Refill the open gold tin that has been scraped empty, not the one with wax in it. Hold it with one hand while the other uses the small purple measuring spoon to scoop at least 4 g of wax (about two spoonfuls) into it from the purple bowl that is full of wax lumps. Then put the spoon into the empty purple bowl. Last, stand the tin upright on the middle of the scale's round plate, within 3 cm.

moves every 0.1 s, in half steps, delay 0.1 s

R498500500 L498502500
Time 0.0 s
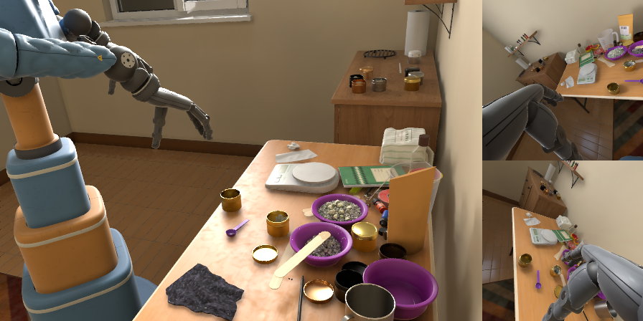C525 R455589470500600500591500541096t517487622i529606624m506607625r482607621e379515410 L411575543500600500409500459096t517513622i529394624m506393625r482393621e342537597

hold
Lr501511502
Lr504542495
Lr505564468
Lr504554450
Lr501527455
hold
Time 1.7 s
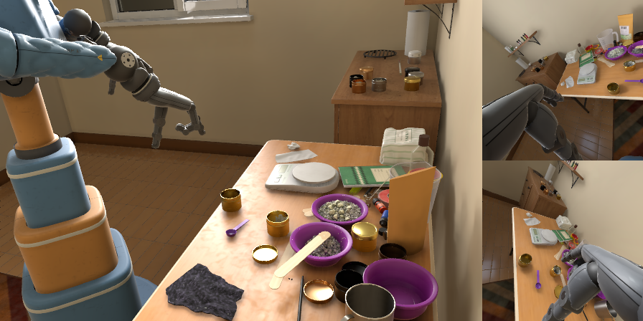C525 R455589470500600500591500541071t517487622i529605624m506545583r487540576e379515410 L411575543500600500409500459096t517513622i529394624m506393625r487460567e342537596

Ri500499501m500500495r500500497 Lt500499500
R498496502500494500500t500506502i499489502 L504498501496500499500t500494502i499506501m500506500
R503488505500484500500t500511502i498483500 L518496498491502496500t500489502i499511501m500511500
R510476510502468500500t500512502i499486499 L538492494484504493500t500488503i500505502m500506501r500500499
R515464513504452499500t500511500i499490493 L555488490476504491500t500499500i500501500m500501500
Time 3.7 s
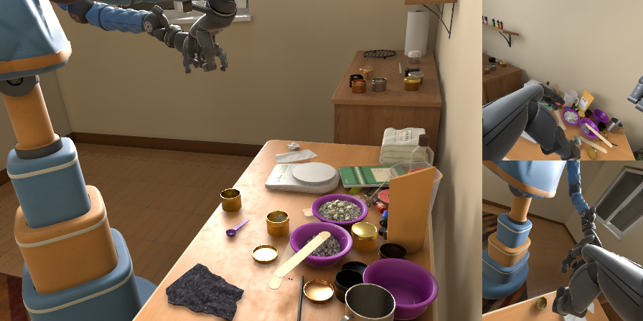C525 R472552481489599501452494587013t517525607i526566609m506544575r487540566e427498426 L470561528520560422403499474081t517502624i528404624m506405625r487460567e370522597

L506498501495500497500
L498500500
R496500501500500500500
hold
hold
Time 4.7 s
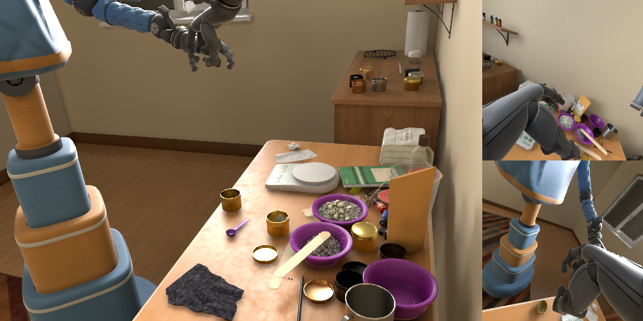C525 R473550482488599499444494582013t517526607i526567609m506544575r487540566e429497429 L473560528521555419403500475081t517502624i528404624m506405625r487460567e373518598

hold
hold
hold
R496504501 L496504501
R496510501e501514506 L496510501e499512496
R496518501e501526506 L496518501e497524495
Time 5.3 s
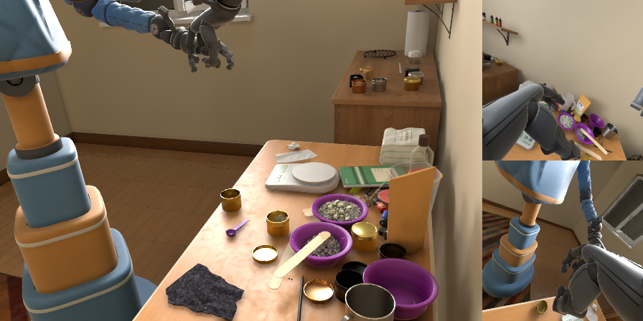C525 R473551482489599499444494583013t517526607i526567609m506544575r487540566e429499429 L473561528521555419403500475081t517502624i528404624m506405625r487460567e373519597

R496524501e501532506 L496524501e497530495
R498528500e501536506 L498528500e499534494
R497538503e501542506 L498538500e499540494
R497544503e501546506 L498544500e499544494
R496550501e501548506 L496548501e501544494
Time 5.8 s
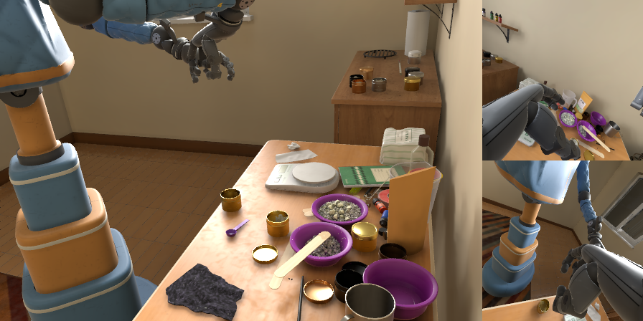C525 R473559482488599499444494583013t517526607i526567609m506544575r487540566e428507430 L473569528521555419403500475081t517502624i528404624m506405625r487460567e372528596

R496552501e501548506 L496552501e501542494
R498544500e501544506 L498546500e501542494
R498542500e503544503 L498542500e501542494
R496542501e503542503 L496542501e499544496
R496542501e503542503 L497542503e500544498
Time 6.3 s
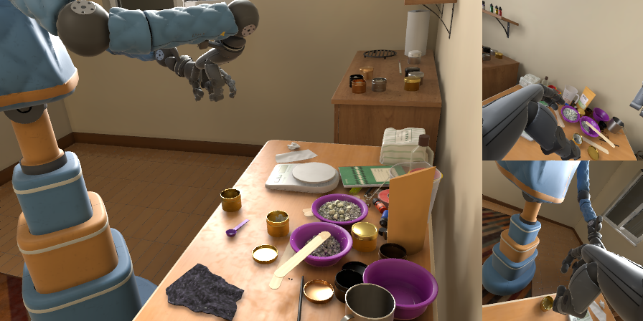C525 R473572481488599499444494583013t517526607i526567609m506544575r487540566e428520431 L473582527521555419403500475081t517502624i528404624m506405625r487460567e371540594

R496538501e503542503 L498538500e500542498
R497540503e503542503 L498540500e502542498
R497540503e503540503 L496540501e500544498
R498538500e502540502 L497540503e500544498
R498540500e502540502 L498542502e502542498
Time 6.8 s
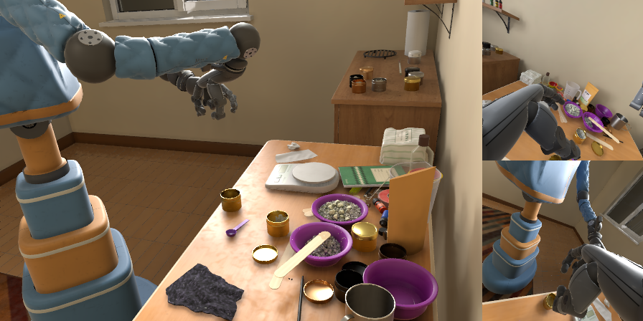C525 R473583482488599499444494582013t517526607i526567609m506544575r487540566e428532431 L473593528521555419403500475081t517502624i528404624m506405625r487460567e370553594

R496542501e502542502 L498542500e502542498
R496540501e502542502 L498540500e502544498
R498542500e505542503 L498542500e502544498
R498542500e505542503 L498542500e502544498
R496540501e504540501 L496540501e500546498
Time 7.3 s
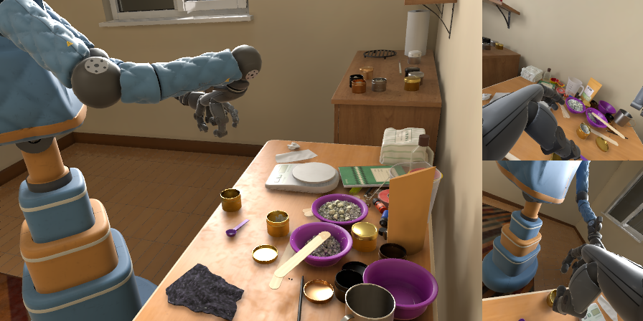C525 R473595482488599499444494583013t517526607i526567609m506544575r487540566e428547431 L473606528521555419403500475081t517502624i528404624m506405625r487460567e369568593

R496538501e504540501 L496538501e500546498
R498542500e504542501 L496544501e502544498
R498542500e504542501 L498542500e502544498
R496540501e504540501 L498540500e502546498
R496540501e504542501 L498540500e502544498
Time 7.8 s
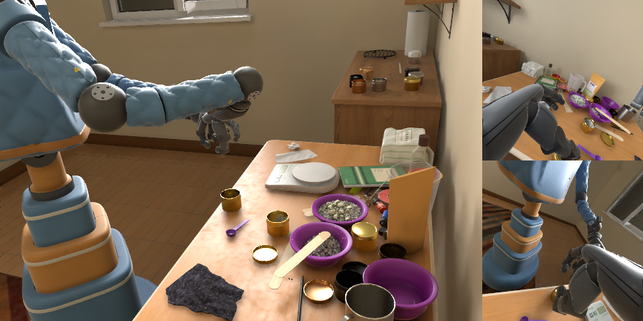C525 R473605482488599499444494582013t517526607i526567609m506544575r487540566e428556431 L473616528521555419403500475081t517502624i528404624m506405625r487460567e369579593

R498540500e504540501 L498540500e502544498
R498542500e506540501 L498540500e501546496
R498542500e504542501 L498542500e501546496
R496538501e504540499 L498540500e500546498
R496538501e506540499 L498540500e502546498
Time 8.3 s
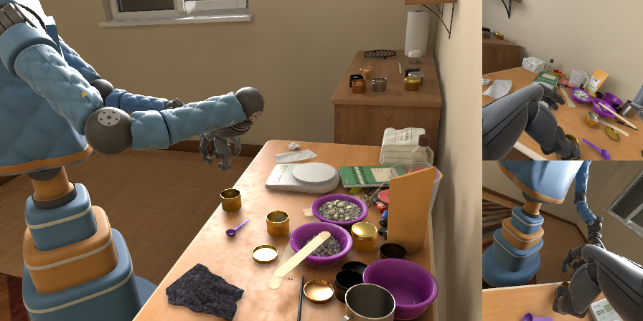C525 R473617482488599499444494582013t517526607i526567609m506544575r487540566e428568430 L473627528521555419403500475081t517502624i528404624m506405625r487460567e368592592

R498540500e506542501 L496540501e500546498
R498542500e504542501 L498540500e500546498
R496540501e506540499 L498540502e502546498
R496540501e506540499 L498540500e499548496
R498540502e506542501 L498542500e499548496
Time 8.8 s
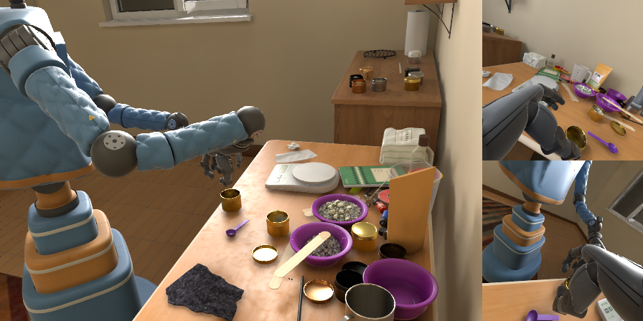C525 R473628481488599499444494582013t517526607i526567609m506544575r487540566e429580429 L473638528521555419403500475081t517502624i528404624m506405625r487460567e368605591

R498540500e506542501 L498542500e499548496
R498536500e506540499 L498536500e499548494
R496532501e505538497 L498530500e499548494
R496524501e505532497 L496524501e499540494
R498516500e504522501 L498516500e499526494
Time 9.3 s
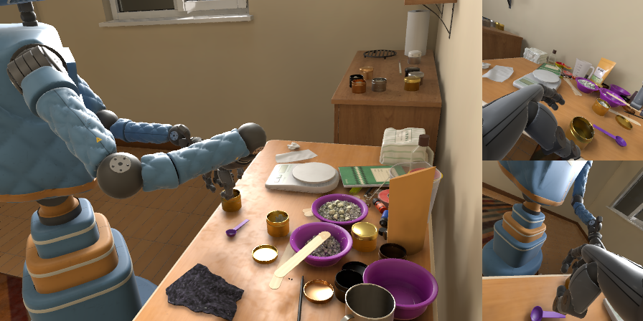C525 R473637482488599499444494582013t517526607i526567609m506544575r487540566e429591428 L473648528521555419403500475081t517502624i528404624m506405625r487460567e367619590

R498508500e503512503 L498508500e501512494
hold
hold
hold
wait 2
L502504491
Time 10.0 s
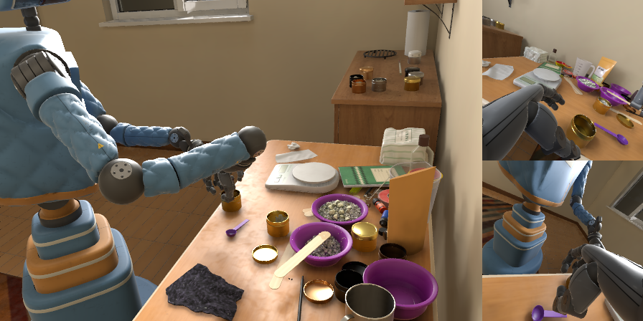C525 R473639482488599499444494582013t517526607i526567609m506544575r487540566e429594428 L473649528521555419403500475081t517502624i528404624m506405625r487460567e366623589

L506508482e517490494
L509518467e529484494
L512524461e535478492
L507516474e532480505
Le525484523
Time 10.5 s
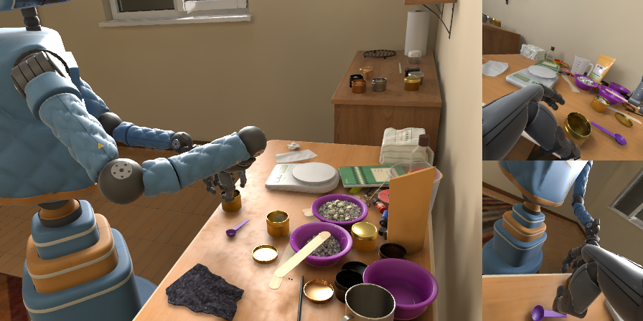C525 R473639482488599499444494582013t517526607i526567609m506544575r487540566e430594428 L475652521521555419403500475081t517502624i528404624m506405625r487460567e371620587

Le523484532
Le523484530
L498502500e524482527
Le524480525
L500504498t500499500i500504501m500503500e524480517
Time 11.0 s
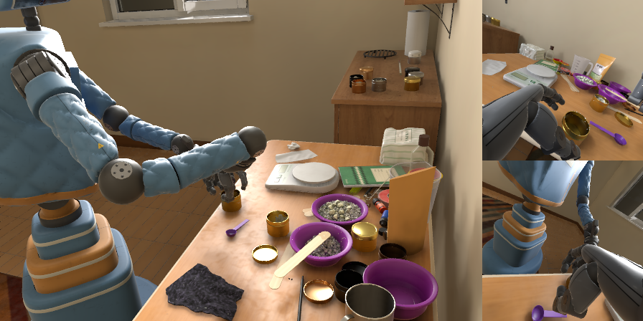C525 R473639482488599499444494582013t517526607i526567609m506544575r487540566e430594428 L475653520521555419403500475081t517502624i528404624m506405625r487460567e377616594

L502516483t500493500i499510501m500508500e525482491
L507526466t500490500i499513500m500512500e523484464
L507524466t500490500m500512500e520486459
L505516476t500490500i499509500m500510500
L500510490t500491500m500505500
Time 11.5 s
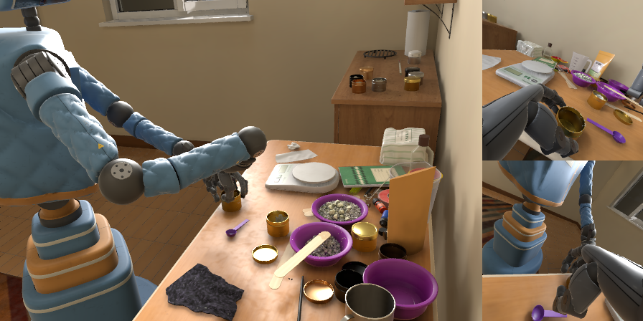C525 R473639482488599499444494582013t517526607i526567609m506544575r487540566e430594428 L477657514521555419403500475060t517493624i527417625m506416625r487460567e382612590

L497506497t500501500i500501500m500500499r500500499
L498504498t500496499i500503499m500502499r500500498
Lt500491499i500505499m500505499r500500497
Lt500488499i500506499r500500497
L498498500t500486499i499508499m500508499r500500497
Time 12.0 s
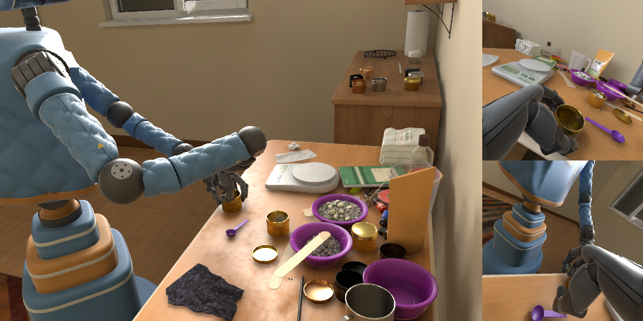C525 R473639482488599499444494582013t517526607i526567609m506544575r487540566e430594428 L477658513521555419403500475055t517491624i527419624m506420624r487460565e382611587

L498490500i499509499r500500497
L498476502t501486499i499508500r500500497
L498456502t502486499r500500497
L498440502
R503504505500494500500 L500428502500502500500r500499497
